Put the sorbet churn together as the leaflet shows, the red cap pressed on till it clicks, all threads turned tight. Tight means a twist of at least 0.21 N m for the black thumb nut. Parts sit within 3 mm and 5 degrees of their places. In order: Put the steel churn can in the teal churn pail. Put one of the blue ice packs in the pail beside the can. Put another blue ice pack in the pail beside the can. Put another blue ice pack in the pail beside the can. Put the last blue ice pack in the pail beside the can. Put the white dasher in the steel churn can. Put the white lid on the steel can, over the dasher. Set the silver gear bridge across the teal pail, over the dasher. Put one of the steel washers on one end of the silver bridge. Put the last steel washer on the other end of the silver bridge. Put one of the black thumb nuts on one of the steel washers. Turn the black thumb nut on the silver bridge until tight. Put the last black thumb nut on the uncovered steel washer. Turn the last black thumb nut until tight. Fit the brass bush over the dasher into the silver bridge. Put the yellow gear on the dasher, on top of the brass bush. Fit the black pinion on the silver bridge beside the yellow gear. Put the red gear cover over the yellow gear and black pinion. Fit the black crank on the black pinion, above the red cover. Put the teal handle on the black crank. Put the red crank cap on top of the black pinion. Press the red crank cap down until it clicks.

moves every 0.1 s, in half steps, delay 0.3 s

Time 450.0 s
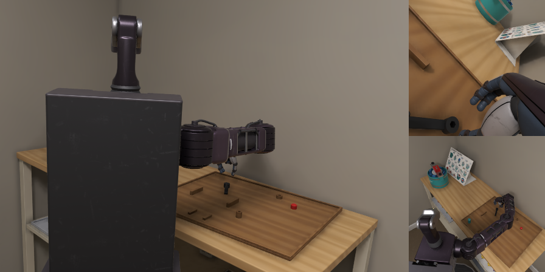C513 R531616619506599509419500558035t513515605i520563605m505564605r492534555l482533550e546562538

R499562496
R498556498
R499536496e491514506
R499514496
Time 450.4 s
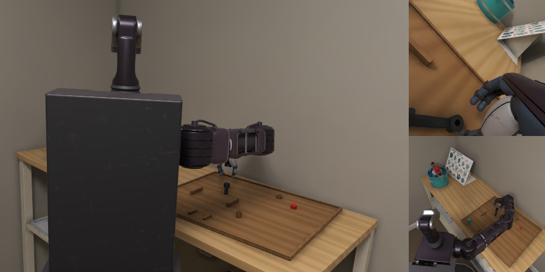C513 R531622618506599508419500558035t513515605i520563605m505564605r492534555l482533550e545566538

R498500498500500498500
hold
hold
Rt500505500i500495500m500495500
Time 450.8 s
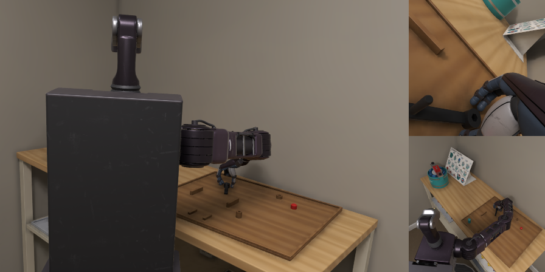C513 R531629618506599509419500559035t513515605i520563605m505564605r492534555l482533550e543568539

hold
Rt500505500m500495500
Rt500505500i500496500m500495500
Rt500505500i500496500m500495500
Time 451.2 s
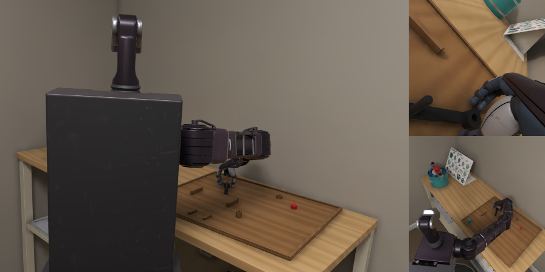C513 R531629618506599508419500558031t513517605i520561605m505562605r492534555l482533550e543568539

Rt500505500i500496500m500495500
Rt500505500i500496500m500495500
Rt500499499i500495500m500500499
Rt500505499i499499500m500497499
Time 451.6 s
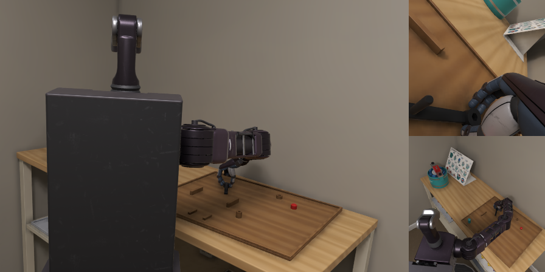C513 R531629618506599508419500558021t513523605i520556605m505556605r492534555l482533550e543568539

Rt501514495i499496498m500494497r500500498l500500499
Rt502523492i498493497m500490496l501500498
Rt502517495i499494498m500492497r500500497
R498486498i499493498l501500498
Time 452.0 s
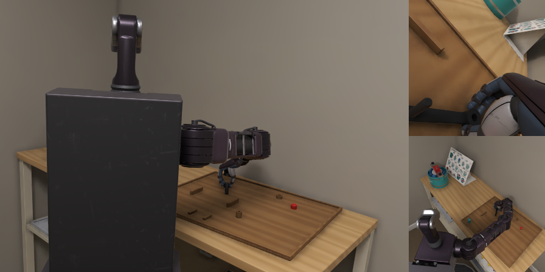C513 R531629618506599508419500559018t513523605i520554605m505555605r492534555l482533550e543568539

R498462498r500500498l500500498
R498442498t501515495r500500498l500500498
R498436498
R498450498r500500498l500500498
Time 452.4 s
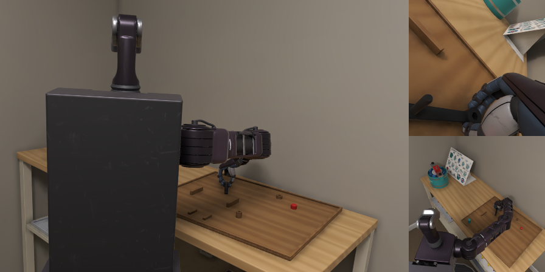C513 R531626618506599508419500559017t513525604i520555605m505555605r492534552l483533547e544566539

R498472498
Rr500500498l500501498
hold
hold
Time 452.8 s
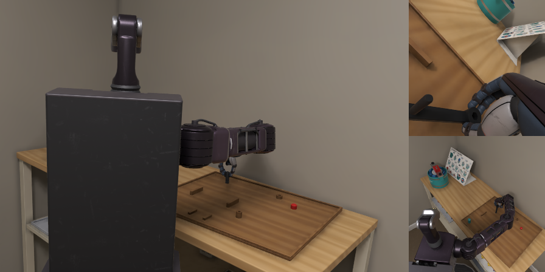C513 R532617618507599509419500559017t513525604i520554605m505555605r492534550l482533545e546562538

Rr500501499l500501499 B501501499
B503506498
B507513495
B511521492
Rr499501499l500501499 B515527489
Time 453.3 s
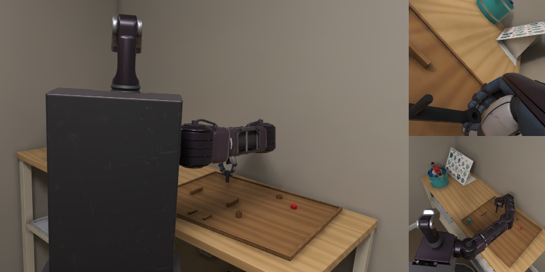C513 R532617618506599508419500559017t513525604i520554605m505555605r492534549l482534544e545562538

B519534486
B523539483
B526545481
B528550480
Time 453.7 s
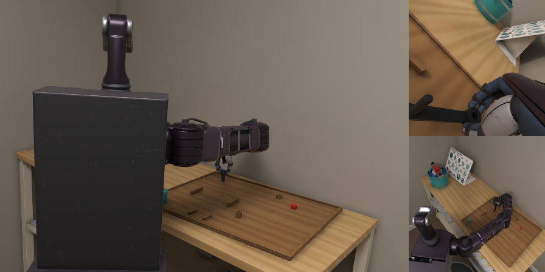C513 R526616620507599508421500561017t513525604i520554605m505555605r492535548l482535543e536562540

B530554478
B533557476
B534560475
B535562474
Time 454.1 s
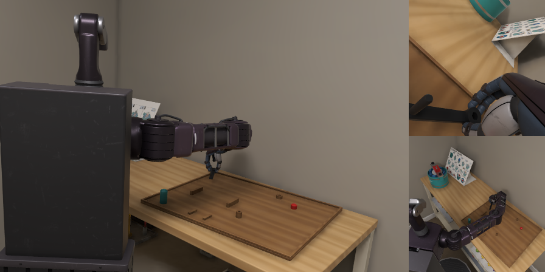C513 R514617626507599508424500565017t513525604i520554605m505555605r491535547l482535543e520562545

B536563474
B536562474
B536563474
B535561475
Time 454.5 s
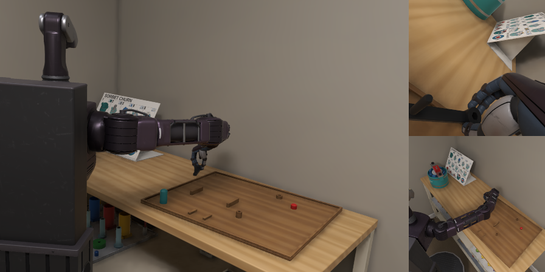C513 R500617633508599507429500571017t513525604i520554605m505555605r491535547l482535543e499562553

B534560475
B533557476
B531554478
Rt500515496r500501499 B528549480
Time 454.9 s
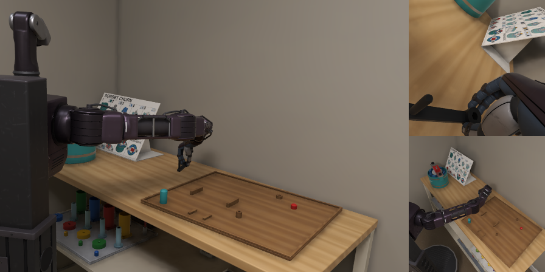C513 R486617643508599507435500576017t513525604i520554605m505555605r491535547l482535543e479562562

B525544481
B521538484
B518533486
B514526489
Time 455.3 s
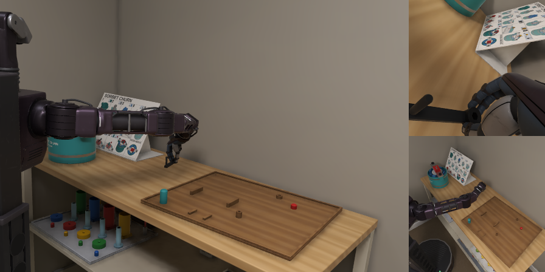C513 R474617652509599506440500580017t513525604i520554605m505555605r491536547l482535542e463562571

B511520492
B507513495
hold
hold
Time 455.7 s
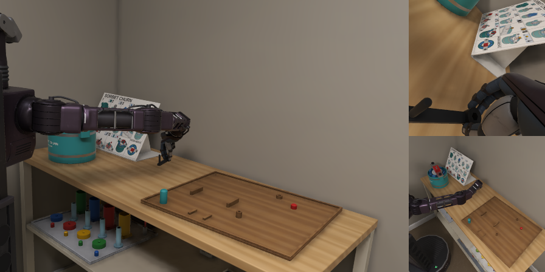C513 R468617657509599506443500582017t512525605i520554605m505555605r491536547l482535542e455562576

hold
hold
hold
hold
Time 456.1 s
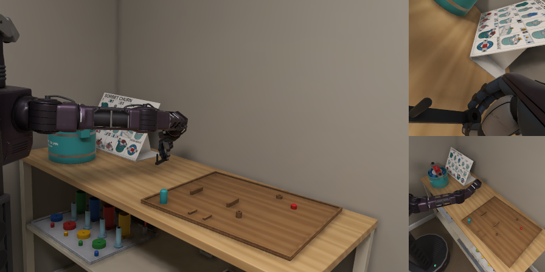C513 R467617657509599506444500583017t512525605i520554605m505555605r491536547l482535542e454562577

hold
hold
R494470499
R485440501500502500500
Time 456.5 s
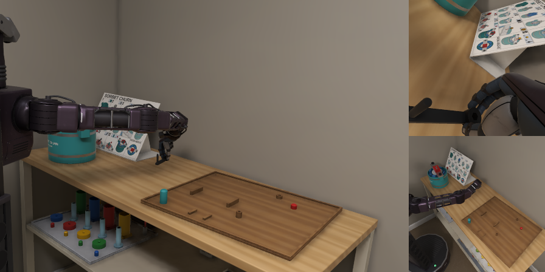C513 R467617657509599506443500583017t512525605i520554605m505555605r491536547l482535542e454562577

R455414510500504500500
R423408518500508500500
R389416526500512500500t502516495m499491497e501446496
R372430530500516502500t502519493i499492497m499490496e492448509
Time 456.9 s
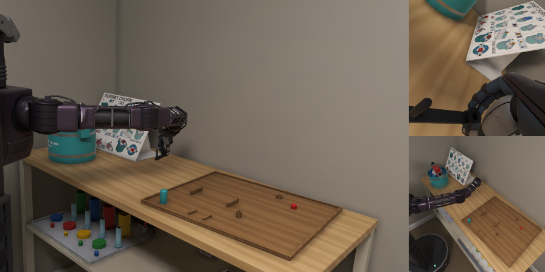C513 R464608658509599506445500583017t512525605i520554605m505555605r491536547l482535542e455557575

R364440531502516502500t502521492i498491497m499489495e484450521
R361442532502516502500t502522492i498490497e474450532
R361442532502516502500t502521492e464448540
R361440532500516502500e452444550
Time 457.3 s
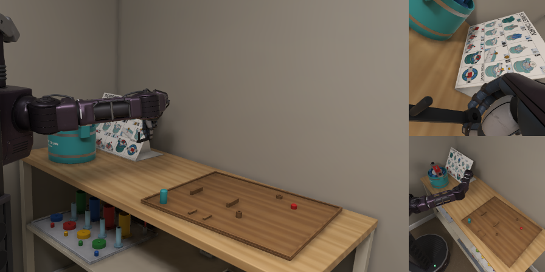C513 R441593664509599505452500588016t513525604i520554605m504554605r491536547l482535542e453547576

R363442533500516502500e443446554
R363442533500516502500e432448556
R363442533502516502500e422446556
R363442533502514502500
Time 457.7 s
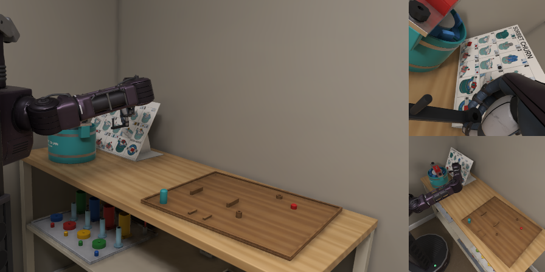C513 R415582671509600504462500593016t513526604i520554605m504554605r491536547l482535542e444536586

R364442531502514502500t501517494i499491497m501491496
R364444531502516502500t501514496i499493498m501492498
R366444531502516500500m501492497e385466545
R374452531500514500500m500492497e380472540
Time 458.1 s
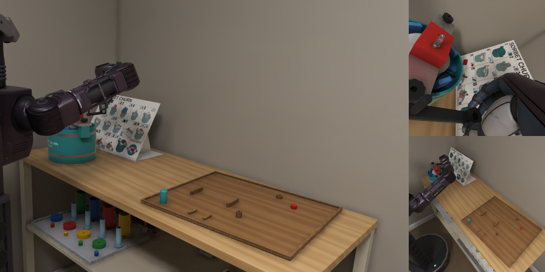C513 R388571677508600504472499596016t513525604i520554605m504554605r491536547l482535542e428527597

R404482520500510500500t501515495
R441514511502506500500
R477522504502504500500t501518494i499492498m499491497
R494512501
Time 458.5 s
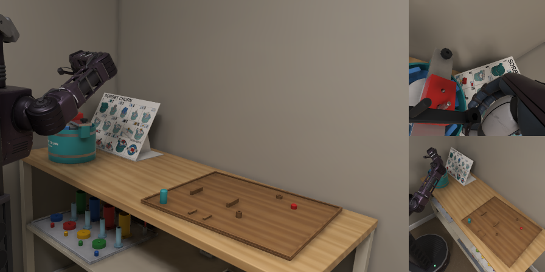C513 R365563683508600503481499598017t513525605i520554605m505554605r491536547l482535542e407522604

Rt501515495i499493498m500492497
hold
hold
R496514497500502500500
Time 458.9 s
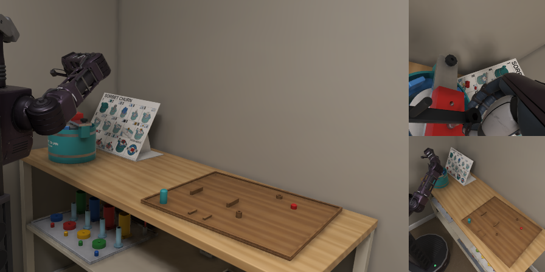C513 R362566684508600503483498598016t512525604i521554605m505554605r491536547l482535542e404523606

R496528497500504500500
R496532497
R496522497
R498514498
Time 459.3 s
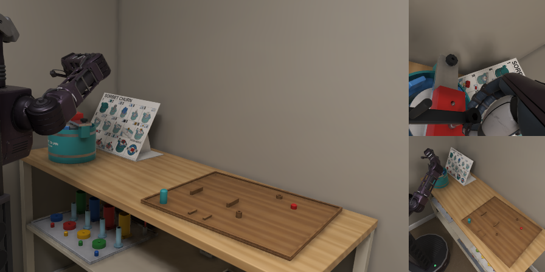C513 R362568684508600503484498599017t512525604i520554605m505554605r491536547l482535542e404524606

R498508498
R498504498
hold
hold
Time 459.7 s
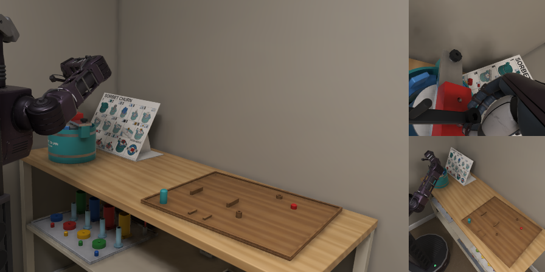C513 R362572684508600503484498599017t512525604i520554605m505554605r491536547l482535542e405525607

hold
R498498498500502500500
hold
R498504500500502500500
R498510500
R498514498
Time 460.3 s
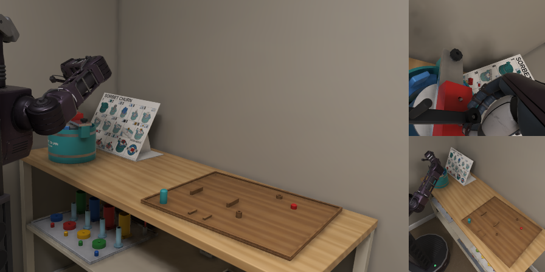C513 R362572684508600503485498599017t512525604i520554605m505554605r491536547l482535542e405525607

R496510497
hold
R498500498500502500500t503515496
hold
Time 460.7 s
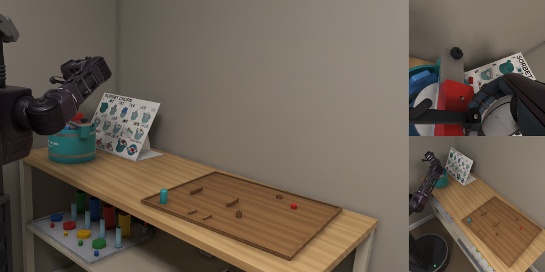C513 R362574684508600503486499599017t512525604i520554605m505554605r491536547l482535542e405526607

hold
hold
Rt500508498i499497499m500496499
Rt499500500i500499500m500500501
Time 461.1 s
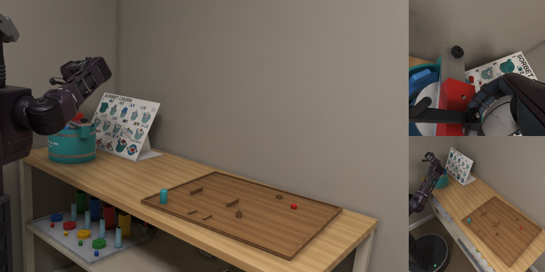C513 R362575684508600503486499599017t513525605i521554605m505554605r491536547l482535542e405526607

Rt500498500i500502500m500502500
Rt500496500i500504500m500504500
Rt500493500i500508500m500507499r500500501l500500501
Rr500498505l500498504
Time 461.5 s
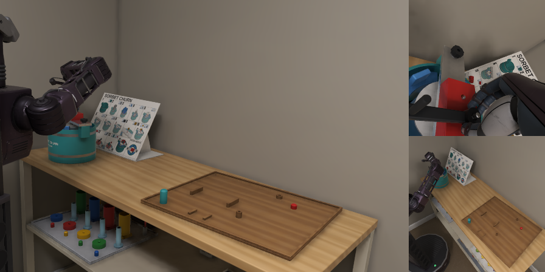C513 R362575684507600502486499599019t513523605i521555605m505555606r491536547l482535542e405526607

Rt499496500i500503500r500499504l500499503
Ri499500500m500501500r500498506l501498505
Rl500500502
Rr500499504
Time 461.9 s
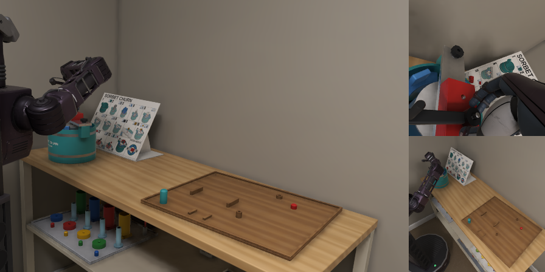C513 R362575684507600502486499599032t513517605i521562605m505561605r491535549l481534544e405526607

R496484497t500501500r500500502l500500501
R496460497
R496440497r500500501
R498436498l500500501e485474491
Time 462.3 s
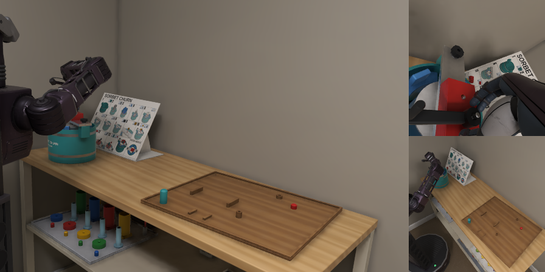C513 R362575684508600502486499599033t513516605i520561605m505562605r492534554l481534547e405526607

R498450498
R498472500
Rl501500501
hold
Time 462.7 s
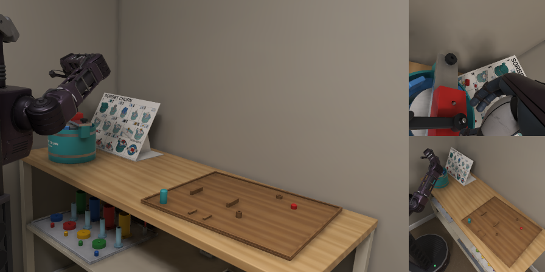C513 R362564683507600503486498599032t513517605i520561605m505562605r492534555l482533549e403521605

R498500498
R503500494t500497500i500503500m500502500
R527506489500498500500
R557514478500496502500m500502500
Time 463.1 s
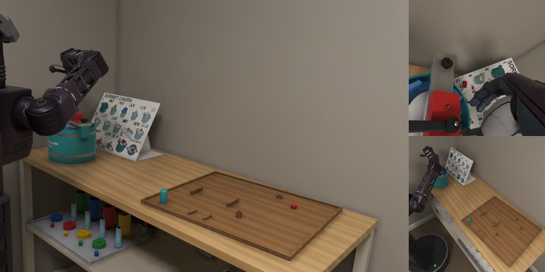C513 R362562684507600502486499599032t513517605i520561605m505562605r492534556l482533550e402521605

R594524465497492504500
R621530454497490504500e619512452
R636536447497490504500e626518439
R639538443497490504500e621528430
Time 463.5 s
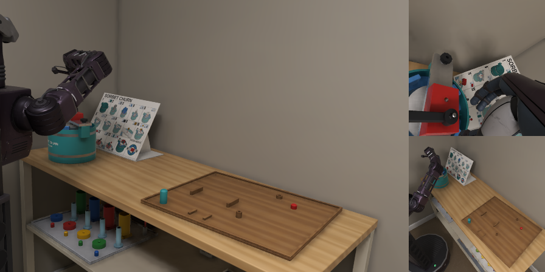C513 R369564681507600502485499599037t513515605i520564605m505564605r492534556l482533550e413522602

R636538439497490504500e612538424
R634538436497490504500e601542418
R632540430497490504500e593546410
R628538427497490504500e581548408
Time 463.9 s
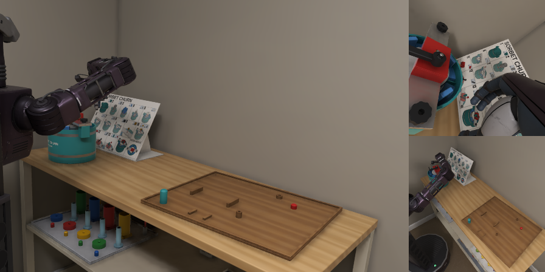C513 R395571671504600502478499598037t513514605i520564605m505564605r492534556l482533550e437527589

R625540420497488504500e572550402
R621540413498488502500
R614542406498488502500
R607540398498490500500
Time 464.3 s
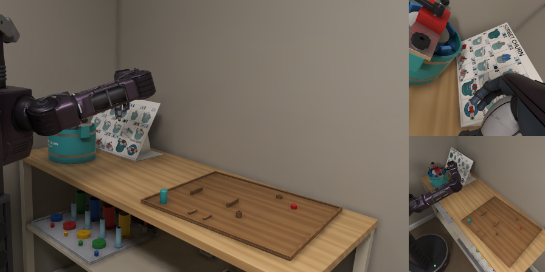C513 R421579658501600501471499596037t513514605i520564605m505564605r492534556l482533550e454536571

R598542391498490500500
R592542383500488500500
R583544377500488500500
R577546374498488500500
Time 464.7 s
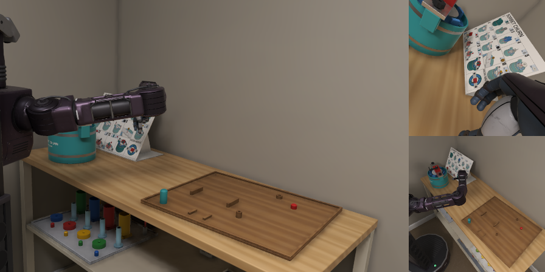C513 R444587639500600500464500593037t513514605i520564605m505564605r492534556l482533550e463546550

R566546370498486500500
R558548367498486500500
R547548360498486500500e472544393
R537548359498488500500e465546396
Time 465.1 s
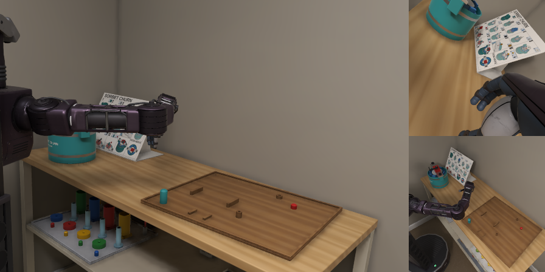C513 R460596615500600501457499590037t513514605i520564605m505564605r492534556l482533550e464555527

R529548361498488500500e461540407
R525548368498488500500e459514415
R521544400498490500500e471494441
R515538434498494500500
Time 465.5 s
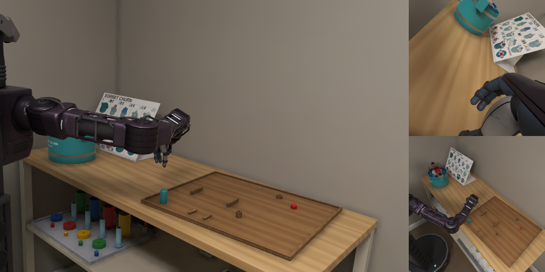C513 R469606588500600501449499586037t513514605i520564605m505564605r492534556l482533550e457564506

R506524471498496500500
R502510492
hold
hold
